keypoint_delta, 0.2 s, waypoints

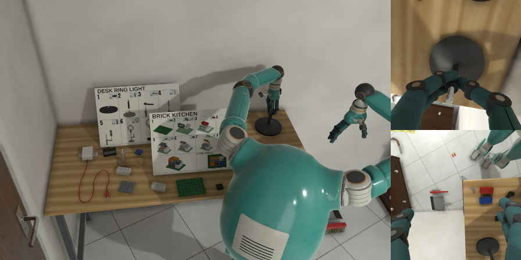R 688 1113 1226, 2 100 0, -99 1 -14, 126, tips 0 -75 146, 12 74 147, -12 74 147. L 444 1304 1627, 2 100 -6, -25 7 97, 3, tips 0 10 144, 12 -5 145, -12 -16 146. Base. Camera 1416, 2 67 75, 100 -3 0

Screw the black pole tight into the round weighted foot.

R500505501500501498500500498 L500499500501500495499501504t500480490i500502500m500530483 B500500500
